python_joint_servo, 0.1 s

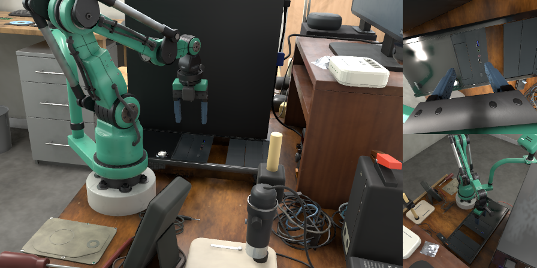R joints -13 -23 116 0 84 148, 213 48 122, 9 3 -100, 70 -71 5, 53. Camera -305 -656 481, 56 72 -42, 80 -60 4
arm.servo_j([-0.219, -0.401, 2.026, 0.005, 1.474, 2.576])
arm.gripper.move(0.053)

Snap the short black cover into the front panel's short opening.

arm.servo_j([-0.218, -0.596, 1.797, 0.008, 1.334, 2.574])
arm.gripper.move(0.076)
